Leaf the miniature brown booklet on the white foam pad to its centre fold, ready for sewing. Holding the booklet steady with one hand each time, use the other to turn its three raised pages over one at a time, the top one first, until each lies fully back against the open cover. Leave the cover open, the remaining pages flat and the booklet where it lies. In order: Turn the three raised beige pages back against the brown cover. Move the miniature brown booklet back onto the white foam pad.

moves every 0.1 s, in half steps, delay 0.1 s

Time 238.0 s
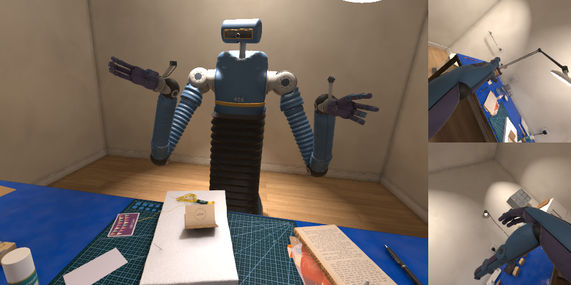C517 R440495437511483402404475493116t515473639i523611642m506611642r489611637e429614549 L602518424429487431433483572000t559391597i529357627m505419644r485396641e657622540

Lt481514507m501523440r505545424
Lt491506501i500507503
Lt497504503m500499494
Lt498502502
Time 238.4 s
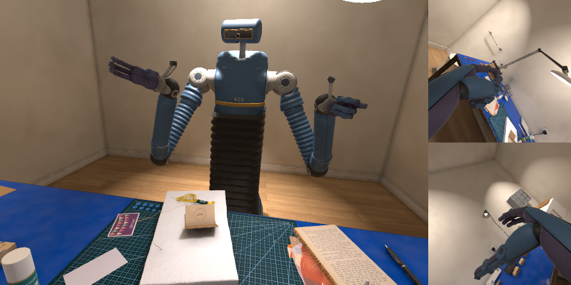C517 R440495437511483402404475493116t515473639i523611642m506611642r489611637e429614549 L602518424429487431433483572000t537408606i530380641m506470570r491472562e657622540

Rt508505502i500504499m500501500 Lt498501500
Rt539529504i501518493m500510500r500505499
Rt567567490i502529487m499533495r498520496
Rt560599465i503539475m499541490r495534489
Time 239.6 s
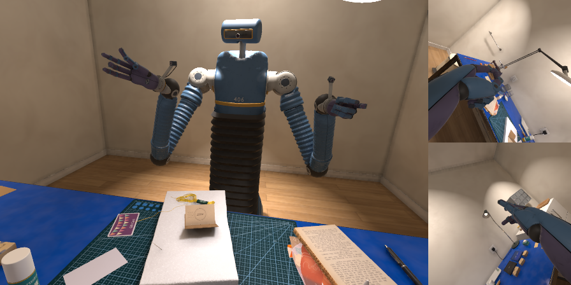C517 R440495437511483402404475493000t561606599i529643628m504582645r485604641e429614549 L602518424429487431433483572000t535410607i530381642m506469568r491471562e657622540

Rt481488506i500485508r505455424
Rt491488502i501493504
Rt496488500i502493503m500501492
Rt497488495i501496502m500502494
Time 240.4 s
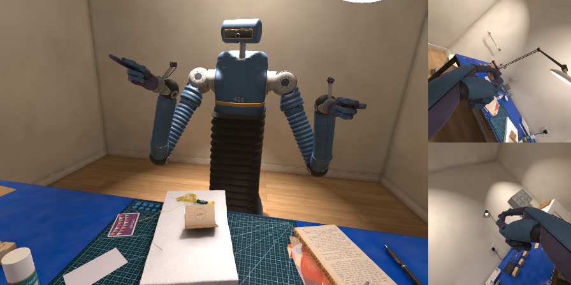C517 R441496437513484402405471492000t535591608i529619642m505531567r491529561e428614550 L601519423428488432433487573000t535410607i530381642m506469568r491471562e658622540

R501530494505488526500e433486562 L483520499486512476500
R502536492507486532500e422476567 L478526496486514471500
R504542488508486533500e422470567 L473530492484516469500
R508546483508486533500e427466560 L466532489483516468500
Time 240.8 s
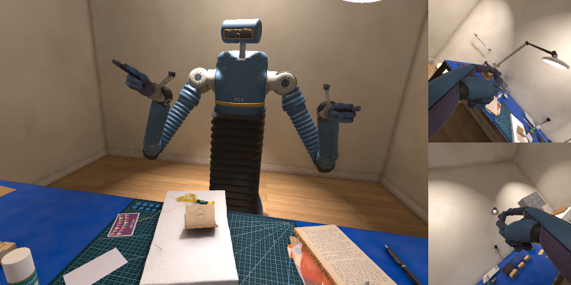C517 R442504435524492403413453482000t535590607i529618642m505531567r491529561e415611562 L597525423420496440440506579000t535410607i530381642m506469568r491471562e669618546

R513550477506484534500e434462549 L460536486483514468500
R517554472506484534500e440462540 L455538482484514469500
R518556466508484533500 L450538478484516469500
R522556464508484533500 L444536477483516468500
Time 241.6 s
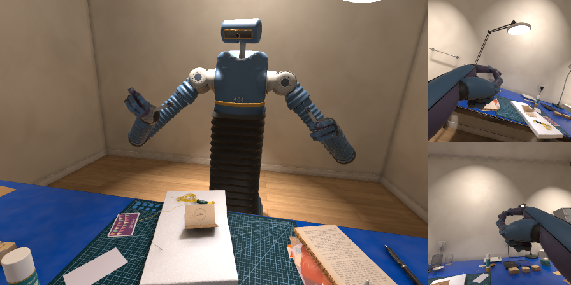C517 R451530421541520411453421461000t535590607i529618642m505531567r491529561e390594574 L575544414413524457472548583000t535410607i530381642m506469568r491471562e689600537

R522550461508484533500e456436477 L445532472483516468500
R524548460508484533500e457432468 L447532471484516469500
R523546458509484535500e460426462 L447532471484514469500
R524544457509486535500e464422454 L446532469483514468500
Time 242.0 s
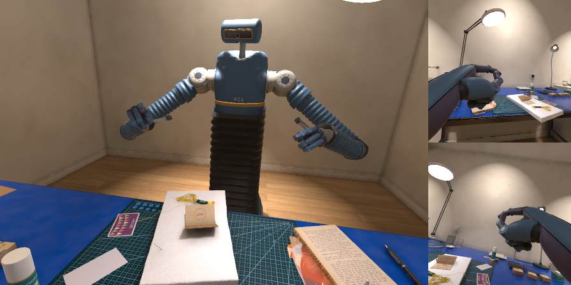C517 R456543412544535417479415453000t535590607i529618642m505531567r491529561e381581570 L563553408416540463494562579000t535410607i530381642m506469568r491471561e695587523

R524540457508486533500e467418447 L446530466485516467500
R524542457508484533500 L448528465485516467500
R526538456509484535500 L448526465484516469500
R526534456509486535500 L448524465484514469500
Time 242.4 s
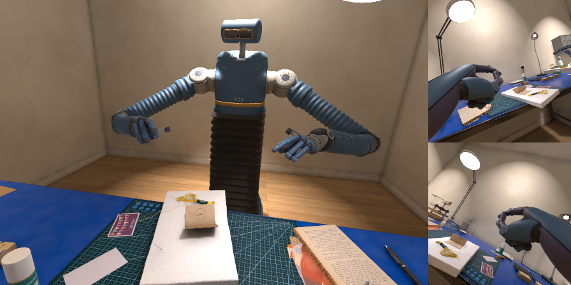C517 R461555402542550424506415447000t535590607i529618642m505531567r491529561e374565560 L552562400424555466518569570000t535410607i530381642m506469568r491471561e695573507

R526530459508486533500 L451524466484514469500
R527528461507486532500 L453522466486514471500
R526524463506486530500 L459518467487514473500
R524520467507486529500 L463516469488512472500
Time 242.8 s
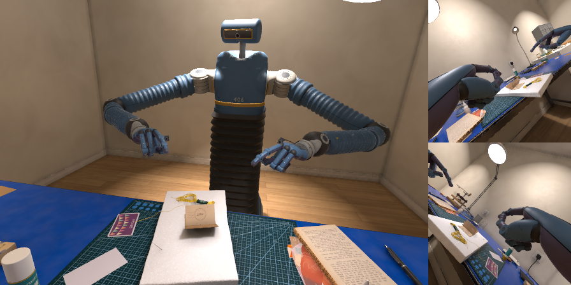C517 R466563394535563431531423445000t535590607i529618642m505531567r491529561e372545546 L542569392433567467540570559000t535410607i530381642m506469568r491471561e691558491

R519518468507488529500 L467514472488512472500e466426438
R518514469507488529500 L469512472487514473500e464430442
R521512469508488531500 L471512471487514473500e461426445
R519508471507488532500 L474512472486512471500
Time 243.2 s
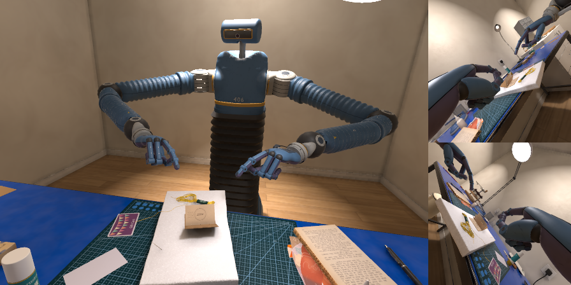C517 R470568387527573437552434446000t535590607i529618642m505531567r491529561e374525533 L535574385445576466559565548000t535410607i530381642m506469568r491471561e685543479

R520504472507486532500 L474506472486514471500e455410446
R518506476508486533500 L478508474484514469500e450398447
R517500474509486535500 L479502473484514469500e444380448
R515494476509486535500 L483498475484514469500e437372453
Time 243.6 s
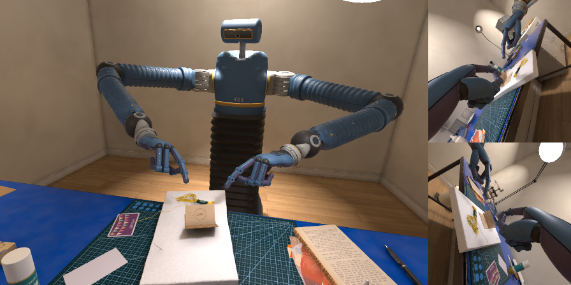C517 R473571380515581443571451449000t535590607i529618642m505531567r491529561e383500519 L531577378458582462577555534000t535410607i530381642m506469568r491471561e676525468

R514494478508488533500 L487498480486514468500e429372458
R512492482507490529500 L491498482488512472500
R510490486507490524500 L490494485490510478500
R509496492505492518500 L493498490492508484500
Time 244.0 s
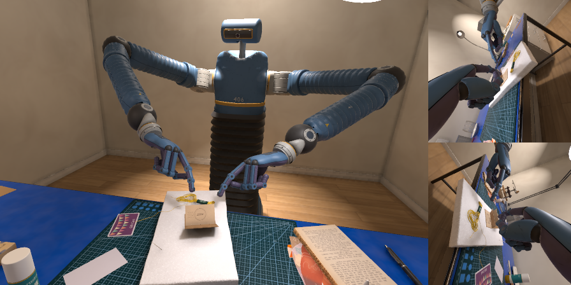C517 R475570376501585448584471455000t535590607i529618642m505531567r491529561e399475508 L529577373472586457589540521000t535410607i530381642m506469568r491471561e664499460

R506496494503496512500 L494496494495504489500
R503496498502498506500 L497496499497502492500
hold
hold
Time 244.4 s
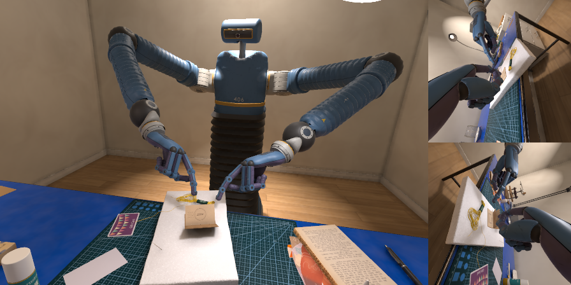C517 R476570374496586449588479457000t535590607i529618642m505531567r491529561e407466504 L529577371477586454593534516000t535410607i530381642m506469568r491471561e657489458

hold
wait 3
R501494504 L497494507
hold
hold
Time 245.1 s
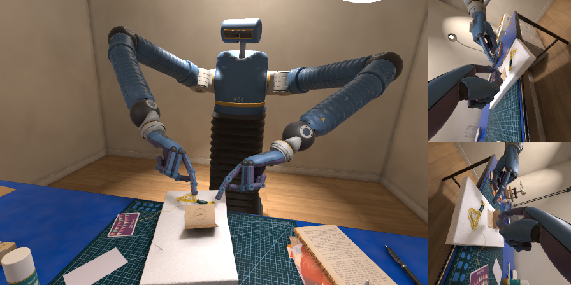C517 R476570374496586449588479457000t535590607i529618642m505531567r491529561e407466504 L528577371477586454593534517000t535410607i530381642m506469568r491471561e657488458

hold
R500498500 L497504499
R501500497501500502500 L493512497
R501504494 L488520493
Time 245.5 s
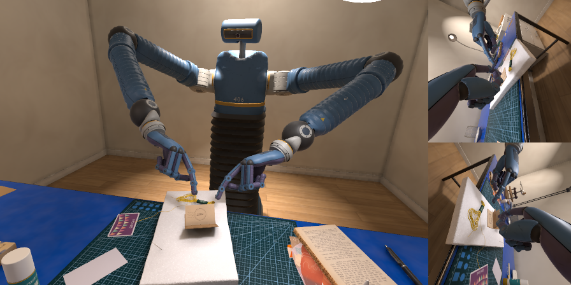C517 R476570374496586449588479457000t535590607i529618642m505531567r491529561e407466504 L528577371477586454593534517000t535410607i530381642m506469568r491471561e657489458

R500504493 L488520489
R500506493 L489516491
R500504493 L491508494
R502504492 L494502494
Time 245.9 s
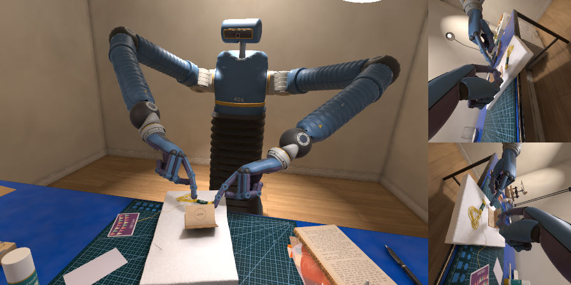C517 R476572373495586450588480457000t535590607i529618642m505531567r491529561e409467502 L526582369477586455593534517000t535410607i530381642m506469568r491471561e653491456

R500504493 L496500493
R499502496 L495500496
R501500497 L496500498501500502500
hold
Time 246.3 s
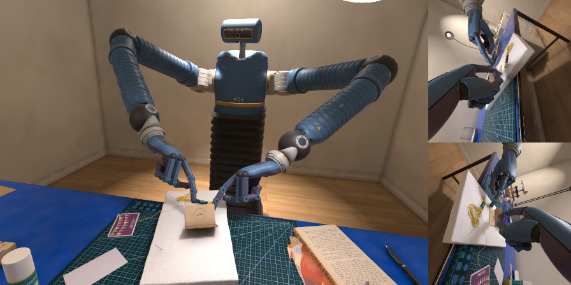C517 R476573371495586450588480457000t535590607i529618642m505531567r491529561e410469501 L525583367477586454593534517000t535410607i530381642m506469568r491471561e651491455

hold
hold
hold
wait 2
L499508503
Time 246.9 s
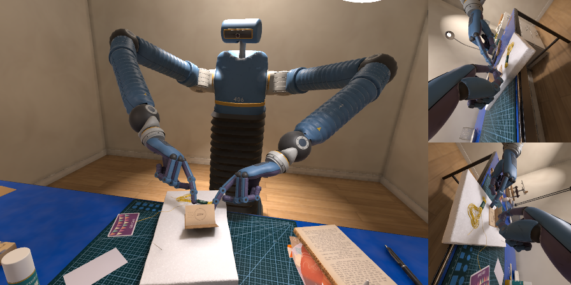C517 R476574370495586450588480457000t535590607i529618642m505531567r491529561e410469500 L525583367476586455592534517000t535410607i530381642m506469568r491471561e650490455

L499518503
L501514504
Li501503501
Li501505502
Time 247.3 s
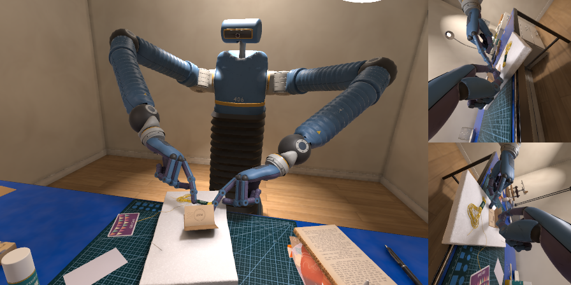C517 R476574370495586450588480457000t535590607i529618642m505531567r491529561e410469500 L525585367476586455592535517000t535410607i529378640m506469568r491471561e651494455

hold
Li501506503
R499498498 L499500503i501506503
R499500491498498501500 Li501507503
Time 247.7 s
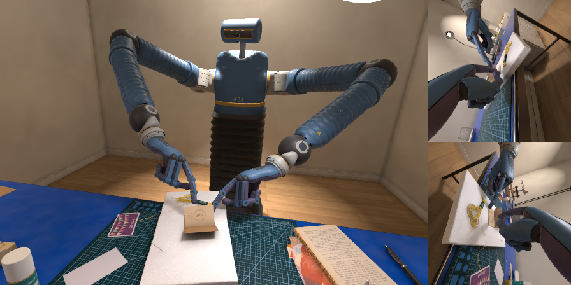C517 R476574370495586450588480457000t535590607i529618642m505531567r491529561e410469500 L525586367476586455592535517000t535410607i529379641m506469568r491471561e651494455

R497502485 Li502506502
R498500487500498500500
R502496492
R502494492 Li501506502
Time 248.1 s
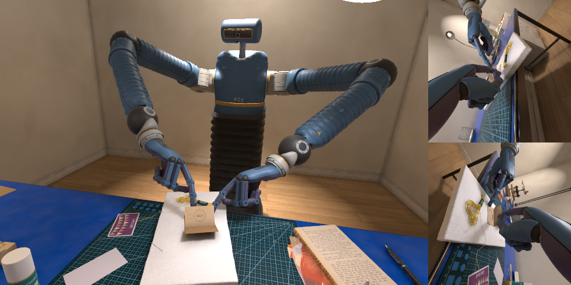C517 R476575368496586449588480458000t535590607i529618642m505531567r491529561e411471499 L525586367475586455592535517000t535410607i530380642m506469568r491471561e651494455

R501492490 Li501507502
R501492487
R503494483501500502500
R503494476506500501500
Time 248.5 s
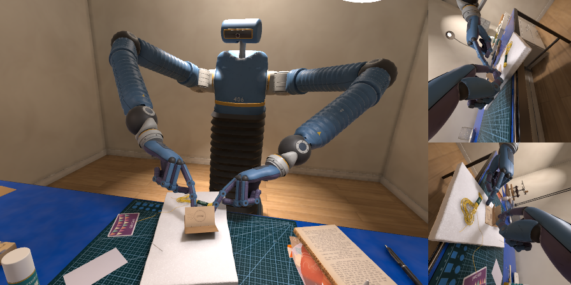C517 R476574365496586450589480458000t535590607i529618642m505531567r491529561e413472498 L525585367475586455592535517000t535410607i530381642m506469568r491471561e651494455

R506494472513500501500
R507494467518500502500 Li501507502
R507496464519500504500
R506500462519500504500e575522455
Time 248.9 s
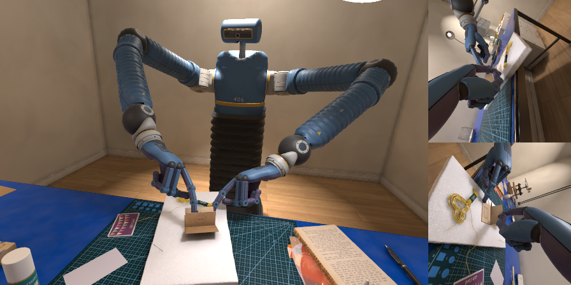C517 R477574359495590457589485457000t535590607i529618642m505531567r491529561e424469492 L525585367475586455592535517000t535410607i530381642m506469568r491471561e651494455

R505504468519502504500e560538460
R501508480 Li500507502
R501506490506500501500
Re508530487 Li500507503
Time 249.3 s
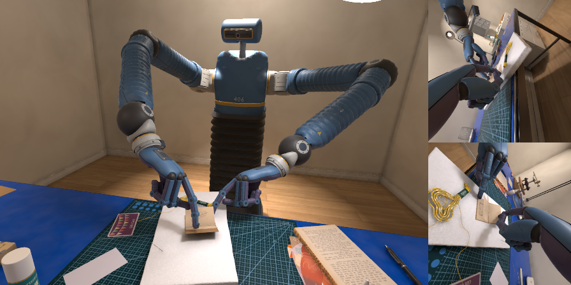C517 R478576353492595469589492455000t535590607i529618642m505531567r491529561e435472485 L525586366475586455592535517000t535410607i530381641m506469568r491471561e651494455

R500500500 L498500504
Re498526494
R498494504497500499500
R496486512494500499500e482510505 L499502503
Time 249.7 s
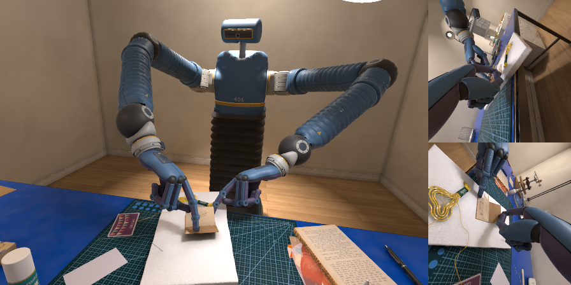C517 R478577352492595470589493455000t535590607i529618642m505531567r491529561e435474484 L525585367475586455592535517000t535410607i529382642m506469568r491471561e651494455

R495474525492500498500e461502517
R492470546487500499500e438490534
R489470563483500497500
R488488573483500497500
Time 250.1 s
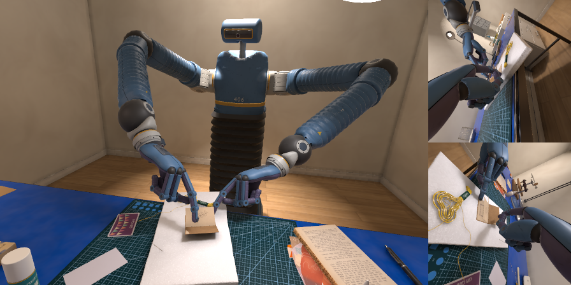C517 R477572357493593464589490455000t535590607i529618642m505531567r491529561e426471490 L525585366475586455592535516000t535410607i530383643m506469568r491471561e651494455

R491500569483500497500
R493516555486500497500 Li501505501
R493528540489500498500
R496526522492500498500
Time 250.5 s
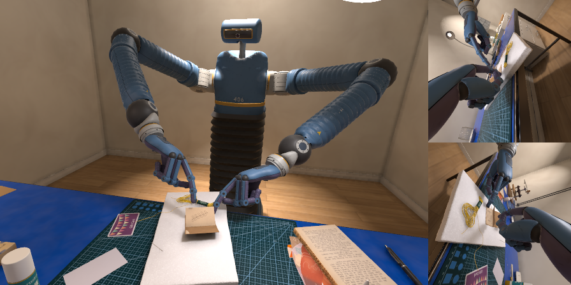C517 R476572370495588453589482457000t535590607i529618642m505531567r491529561e411469500 L525585367475586455592535517000t535410607i529383642m506469568r491471561e651494455

R498516511
R501506504 Li501504502
L502502503
hold
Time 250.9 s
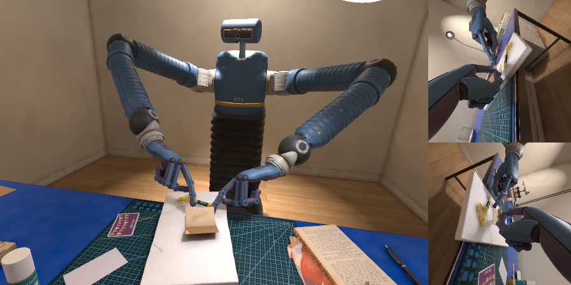C517 R475577373495586450588480458000t535590607i529618642m505531567r491529561e406473502 L525585367475586455592535517000t535410607i529383642m506469568r491471561e651494455

Li502504501
L498502504
hold
hold
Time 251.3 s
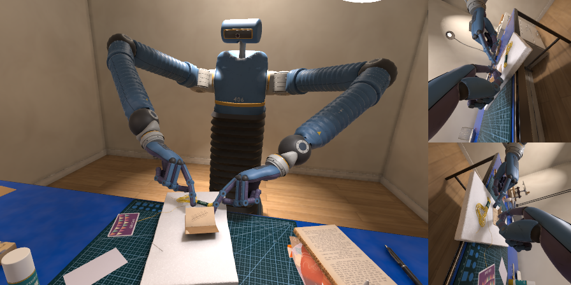C517 R475577373495586450588480458000t535590607i529618642m505531567r491529561e406473502 L525585367475586455592535517000t535410607i530382642m506469568r491471561e651494455

hold
R505498497
R509500492497502499500
R508500490
R504498492500502500500
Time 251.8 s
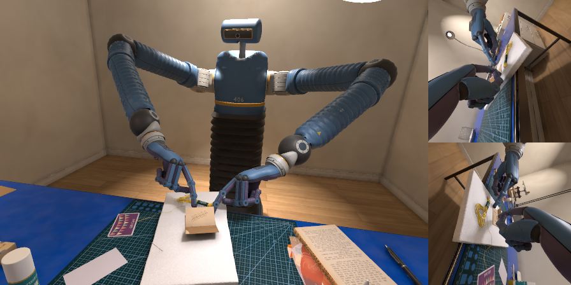C517 R476577372495586449588480457000t535590607i529618642m505531567r491529561e407474501 L525585367475586455592535517000t535410607i530382642m506469568r491471561e651494455

R501492494 Li501504501
R501488494
R501486490
R502486484
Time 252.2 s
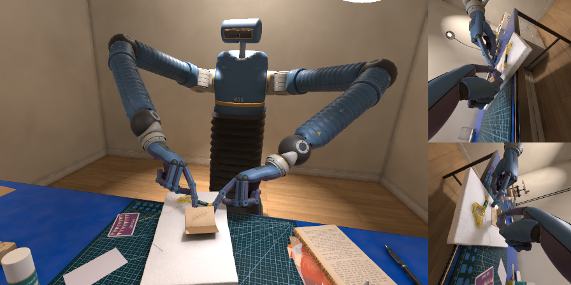C517 R476577370495586450588480457000t535590607i529618642m505531567r491529561e409474500 L525585367475586455592535517000t535410607i530382642m506469568r491471561e651494455

R503484479503500501500
R505484475508500502500 Li501504502
R505486468513500501500
R504492463516500502500
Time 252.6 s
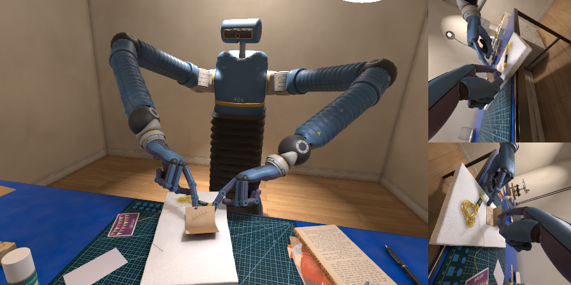C517 R477574365495588452588481456000t535590607i529618642m505531567r491529561e414472497 L525585367475586455592535517000t535410607i530382642m506469568r491471561e651494455

R506496462516500502500 L499502503
R506496462514500503500
R504500466514500503500e551534461
R503506469514500503500e542548465
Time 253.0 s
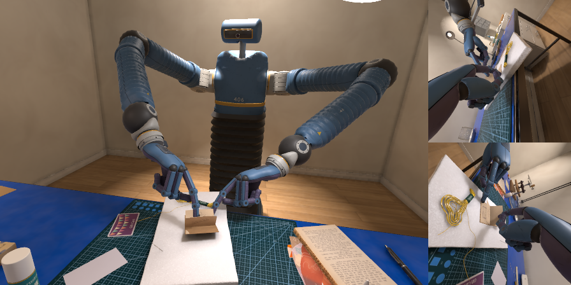C517 R478574357493592462588488454000t535590607i529618642m505531567r491529561e425472490 L525585366475586455592535517000t535410607i530382642m506469568r491471561e651494455

R501510480510502501500e531546470
R502506489504502499500e518536481
R499504496e507532488
Re502530492
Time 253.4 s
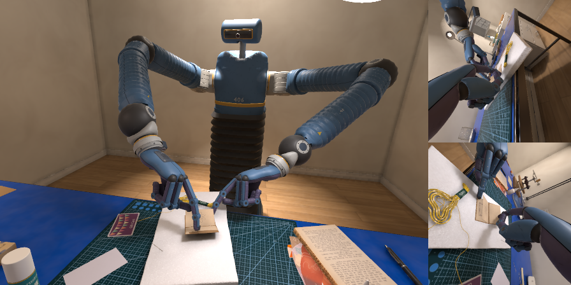C517 R479576353493595470588492453000t535590607i529618642m505531567r491529561e431478485 L525585366475586455592535516000t535410607i530382642m506469568r491471561e651494455

hold
R498496504e497524495 Le479490494
R497486509496500501500e483518504
R494480521493500500500
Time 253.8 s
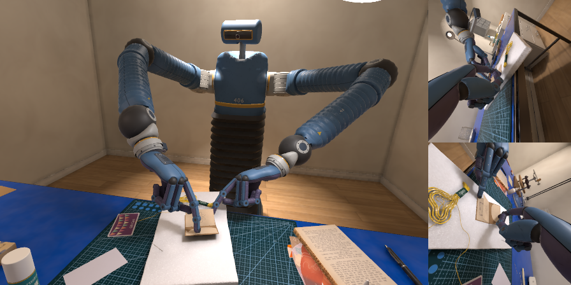C517 R479577352492595470588492453000t535590607i529618642m505531567r491529561e429480485 L525585366475586455592535517000t535410607i530381642m506469568r491471561e651494455

R494478542487500499500 Li500504501
R493478562484500498500
R489490574483498497500
R489506574483498497500
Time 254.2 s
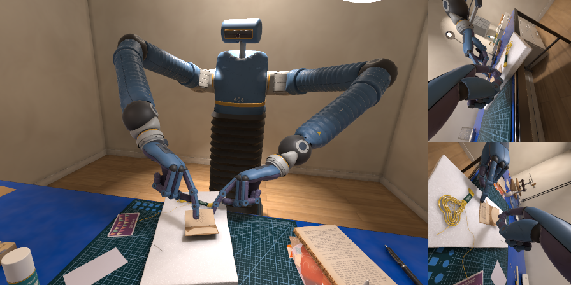C517 R478573360493592462588488454000t535590607i529618642m505531567r491529561e420474492 L525585367475586455592535517000t535410607i530382642m506469568r491471561e651494455

R490526564484500498500
R494534549487500499500
R497532531492500498500
R497522514496500498500
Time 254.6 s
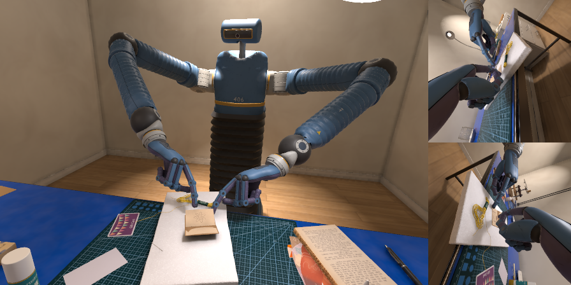C517 R476577373494587451588481456000t535590607i529618642m505531567r491529561e408473501 L525585367476586455592535517000t535410607i529382642m506469568r491471561e651494455

R501508504 L501502504
hold
hold
R501500497 Li501505502
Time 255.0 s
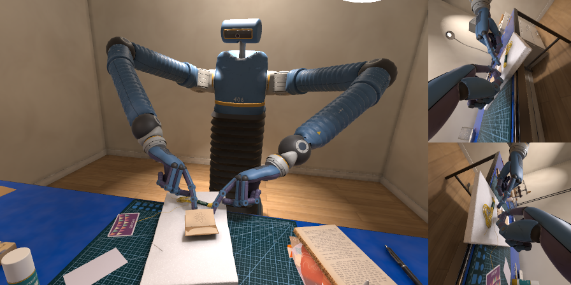C517 R476581374495586450588480456000t535590607i529618642m505531567r491529561e405476502 L525585367475586455592535517000t535410607i529382642m506469568r491471561e651494455

R499502491 L499502503
R499500488
R501496490
R501490494
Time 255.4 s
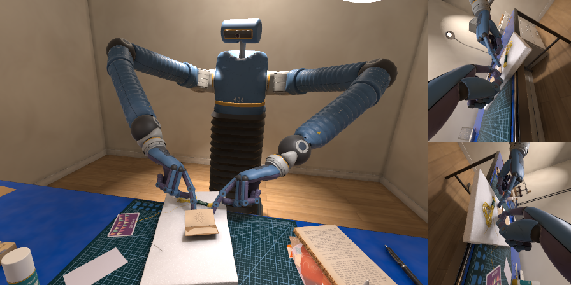C517 R476582372495586450588480457000t535590607i529618642m505531567r491529561e406478501 L525585367475586455592535517000t535410607i529382642m506469568r491471561e651494455

R502486496
R503482493
R502480492
R502476484503498501500
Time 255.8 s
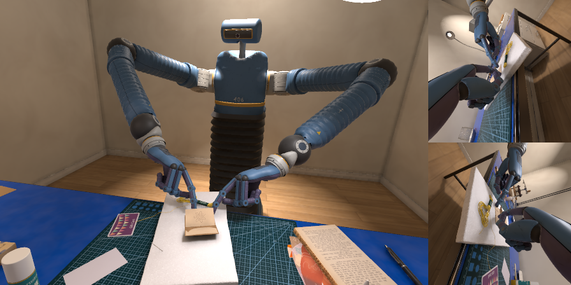C517 R476580371495586450588480456000t535590607i529618642m505531567r491529561e407477500 L525585367475586455592535517000t535410607i529382642m506469568r491471561e651494455

R504474478506498501500
R507478471508500502500
R506480465511502502500
R507484464513500501500
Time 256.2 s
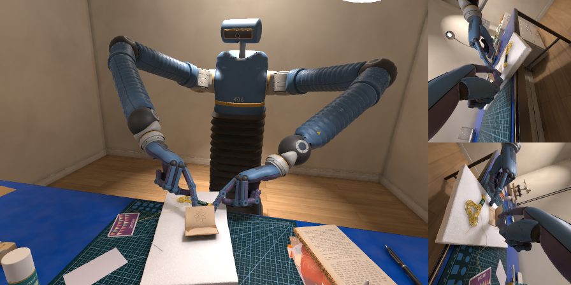C517 R477576366495588453588482456000t535590607i529618642m505531567r491529561e411476497 L525585367475586455592535517000t535410607i529382642m506469568r491471561e651494455

R506486465513500501500
R504494466511500502500
R504498466511500502500
R503506469511500502500
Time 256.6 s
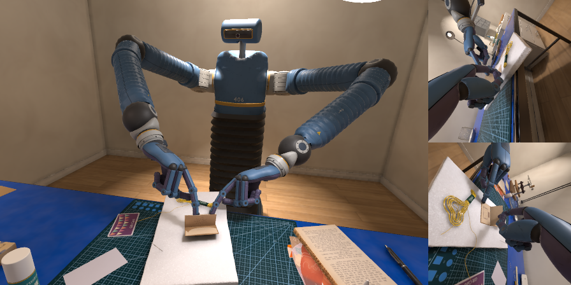C517 R478574358494592462588487455000t535590607i529618642m505531567r491529561e420476491 L525585367475586455592535517000t535410607i529382642m506469568r491471561e651494455

R504510473511500502500
R502512482
R501508490503502501500
R501504497
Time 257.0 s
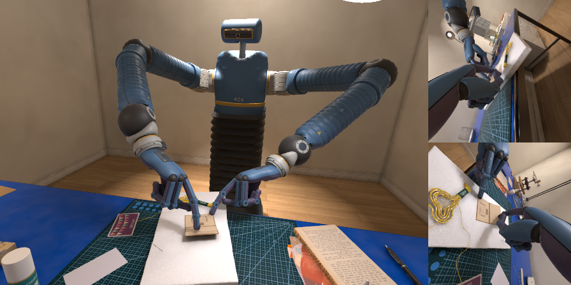C517 R479577353493595469589492454000t535590607i529618642m505531567r491529561e428480486 L525586367475586455592535517000t535410607i529382642m506469568r491471561e651494455

R500500500500500500500
hold
hold
Li502505501
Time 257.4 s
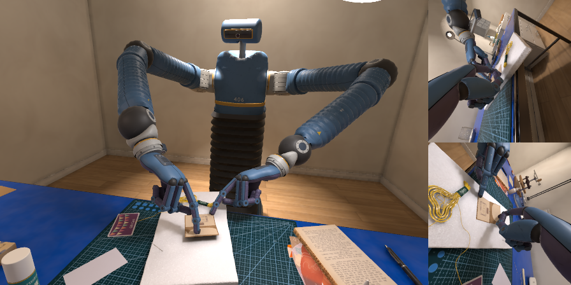C517 R479578352492595470588492454000t535590607i529618642m505531567r491529561e429482485 L525585367475586455592535517000t535410607i529382642m506469568r491471561e651494455

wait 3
Li501506502
R496496505
hold
Li501506503
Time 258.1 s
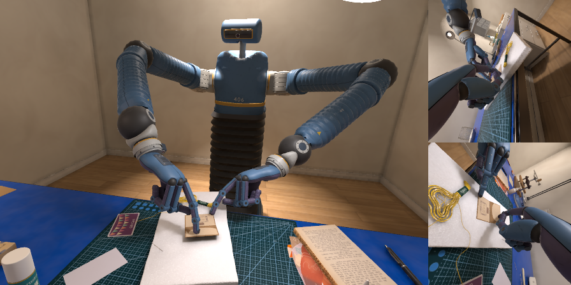C517 R478578352492595470588492454000t535590607i529618642m505531567r491529561e429481485 L525586366475586455592535517000t535410607i530382641m506469568r491471561e651494455

hold
Li500506502
R499490503
R497478507
R492460517496500501500 L499492503
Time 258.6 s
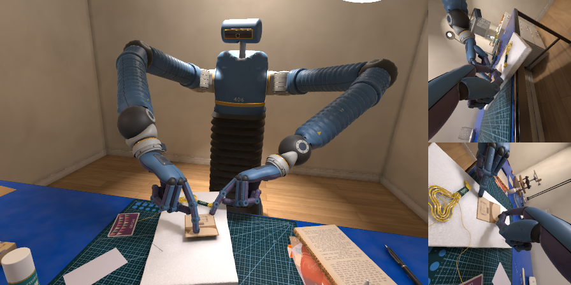C517 R478577352492595470588492454000t535590607i529618642m505531567r491529561e428481486 L525585367475586455592535517000t535410607i529382642m506469568r491471561e651494455

R487442531493500500500 L499474503500500500500
R478430543494500499500 L501454509
R471430553494500499500 L506442516i500498500
R465436562493500497500 L513440523i500495499
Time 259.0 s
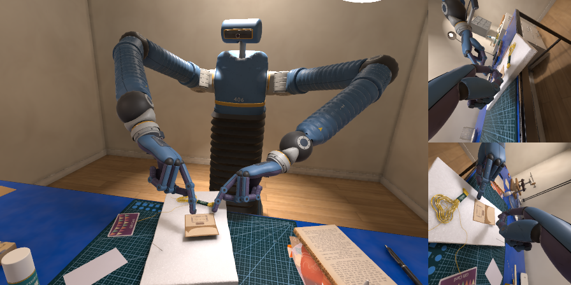C517 R476567358492594466588491454000t535590607i529618642m505531567r491529561e422471492 L525581367475586455592536517000t535410607i530387644m506469568r491471561e652490456

R459444568493500497500 L520442530i500495498
R455454569494500499500 L526440538
R456458570493500500500 L530438545
R456462568494500499500e441488559 L536440550
